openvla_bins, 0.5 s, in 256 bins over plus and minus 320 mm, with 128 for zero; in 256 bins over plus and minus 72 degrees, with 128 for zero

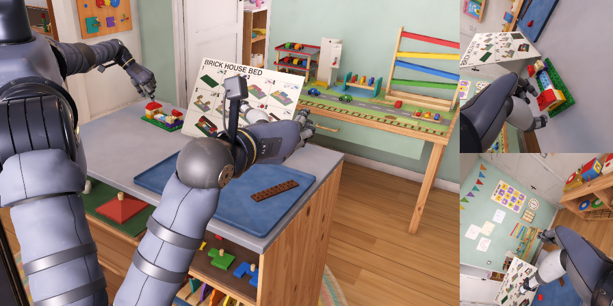R 74 -75 666, 0 -50 87, 98 18 10, 96, tips 15 -12 123, 21 106 124, 4 106 125, -13 107 122, -28 104 102. L -337 -232 1582, 21 70 68, -77 -31 56, 28, tips 15 -17 124, 15 -76 125, 7 -44 74, -10 -40 66, -21 -39 60. Base. Camera 1421, 2 -88 -47

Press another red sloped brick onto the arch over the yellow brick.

128 128 128 128 128 128 255 128 128 128 128 128 128 128 128 128 128 128 128 128 128 128 124 128 127 115 89 115 75 128 128 128 128 128 128 128 128 128 128 128 128 128 128 128 128 128 128
